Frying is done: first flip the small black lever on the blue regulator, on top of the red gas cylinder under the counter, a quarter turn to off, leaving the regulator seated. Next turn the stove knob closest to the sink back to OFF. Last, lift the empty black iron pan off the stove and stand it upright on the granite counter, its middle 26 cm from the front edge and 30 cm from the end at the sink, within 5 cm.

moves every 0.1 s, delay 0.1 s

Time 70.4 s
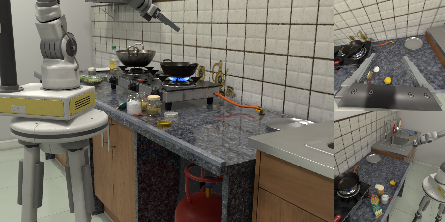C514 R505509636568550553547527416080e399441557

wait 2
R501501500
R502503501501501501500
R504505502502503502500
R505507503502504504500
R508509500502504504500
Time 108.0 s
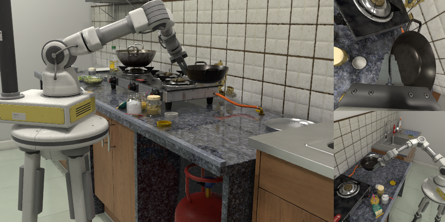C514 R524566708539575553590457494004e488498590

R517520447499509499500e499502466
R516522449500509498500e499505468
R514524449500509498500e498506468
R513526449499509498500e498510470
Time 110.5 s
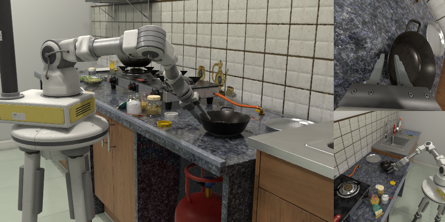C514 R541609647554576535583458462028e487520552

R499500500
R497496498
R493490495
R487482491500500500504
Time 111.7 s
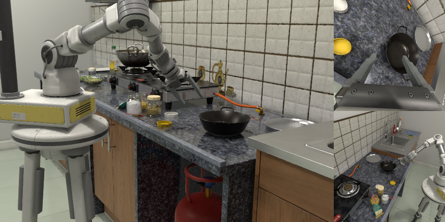C514 R526582637556576534582457463080e473495541

hold
R499498500
hold
hold
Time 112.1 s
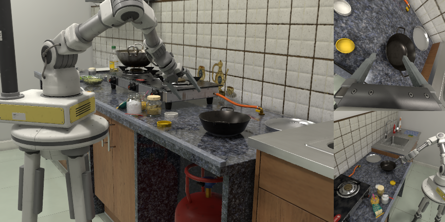C514 R524578636555576534582457463080e470491540

hold
hold
hold
hold
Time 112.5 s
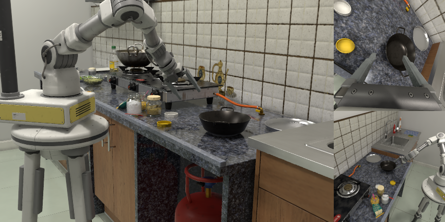C514 R524578636555576534582457463080e470491540

hold
hold
hold
hold
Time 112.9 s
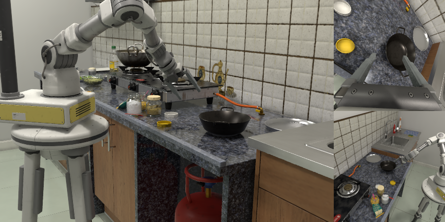C514 R524578636555576534582457463080e470491540

done
